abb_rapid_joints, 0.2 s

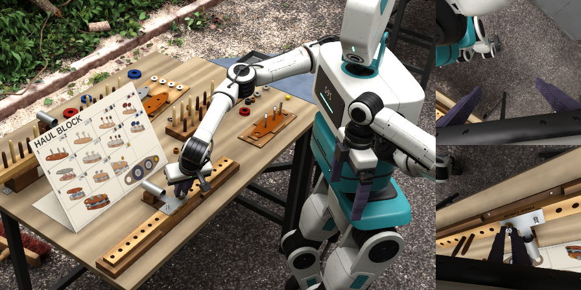R joints 84 -9 -102 48 -104 95 -43, 550 -43 67, 8 -40 -91, 98 19 0, 14. L joints 30 110 13 140 -44 102 -129, 204 312 322, 0 0 -100, 0 100 0, 128. Torso joints 375. Base. Camera 783 1318 1319, -19 -77 -61, -98 21 5
T_ROB_R: MoveAbsJ [84.1,-8.8,-101.8,47.6,-103.5,95.4,-43.4], vmax, fine, tool0;
T_ROB_R: g_MoveTo 13.9;
T_ROB_L: MoveAbsJ [30.1,110.2,12.7,139.7,-44.2,101.8,-128.7], vmax, fine, tool0;
T_ROB_L: g_MoveTo 128.0;
Set_torso [375.0];
Set_base [0.0,0.0,0.0];

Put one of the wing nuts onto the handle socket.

T_ROB_R: MoveAbsJ [84.1,-8.7,-101.7,47.6,-103.5,95.4,-43.5], vmax, fine, tool0;
T_ROB_R: g_MoveTo 28.9;
Set_base [-0.3,0.0,0.0];
